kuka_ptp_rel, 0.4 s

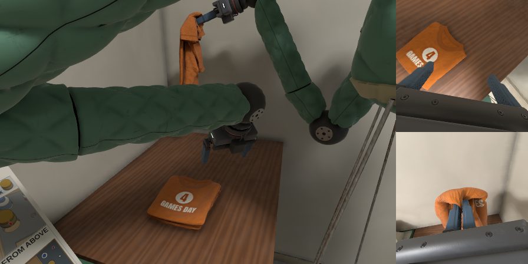R joints 22 1 -11 131 20 -82 -4, 737 -60 551, 82 46 -35, 49 -87 0, 5. L joints 48 54 -100 140 10 -74 75, 436 128 184, 46 -20 -87, -39 -92 0, 110. Torso joints 943. Base. Camera 26 563 501, 71 -59 -38, -65 -76 -4

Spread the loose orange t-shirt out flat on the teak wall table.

R: GRIP(2.5)
